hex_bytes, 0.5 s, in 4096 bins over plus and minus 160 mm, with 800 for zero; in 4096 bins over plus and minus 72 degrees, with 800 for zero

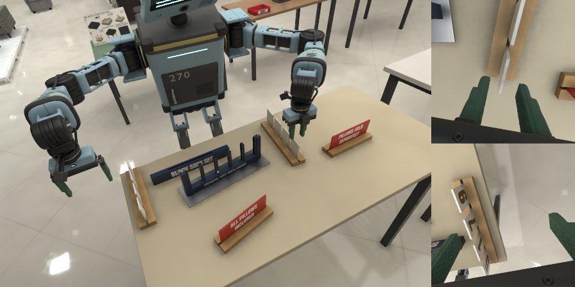R -450 567 492, -1 100 1, -91 0 -42, 110. L 235 675 757, -1 100 -1, 95 1 30, 34. Base. Camera 811, -8 67 74, 99 12 0

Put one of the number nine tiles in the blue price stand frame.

4536289C67FA80B805A6780F80AA997F2803800B18800800800
